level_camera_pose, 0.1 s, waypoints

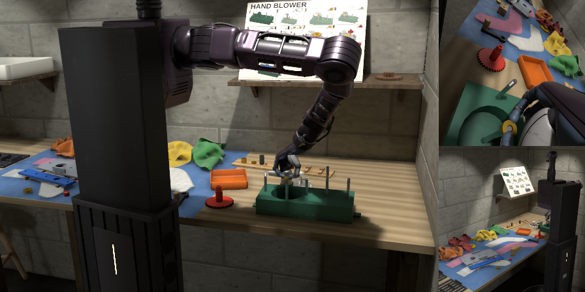R 181 485 1232, 3 99 -11, -73 9 67, 7, tips 15 25 91, 16 51 92, 5 38 53, -8 36 47, -18 35 42. Base. Camera 579, -1 29 96, 100 4 0
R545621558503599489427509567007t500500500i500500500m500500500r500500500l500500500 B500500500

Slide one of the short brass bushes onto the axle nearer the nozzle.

R545622558503599490427509567000t500506498i501492496l501499501
